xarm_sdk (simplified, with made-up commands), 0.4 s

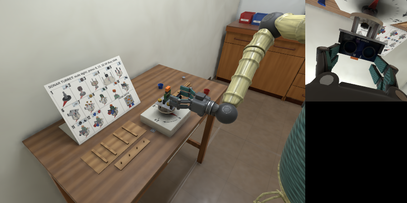R 636 -1 176, 94 34 1, -34 94 0, 90. Base. Camera 137 490 648, 66 -46 -59, -58 -82 0
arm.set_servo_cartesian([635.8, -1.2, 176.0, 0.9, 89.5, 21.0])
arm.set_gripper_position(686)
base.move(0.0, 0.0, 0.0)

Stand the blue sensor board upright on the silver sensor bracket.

arm.set_servo_cartesian([635.5, -1.6, 175.7, 5.0, 89.4, 25.1])
arm.set_gripper_position(801)
base.move(-0.1, 0.0, 0.0)
